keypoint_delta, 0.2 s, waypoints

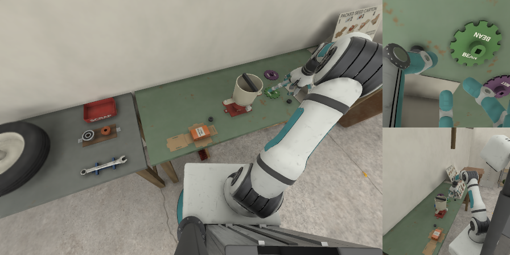R 560 627 599, 6 98 19, 17 -19 97, 43, tips 0 -30 146, 113 -37 129, 17 24 146, -18 24 147, -113 -37 129. Base. Camera 1581, 0 88 48, 100 0 0

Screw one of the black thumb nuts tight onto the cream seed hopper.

R524529504489498491496507482t500500500i500500500m500500500r500499499l500500500
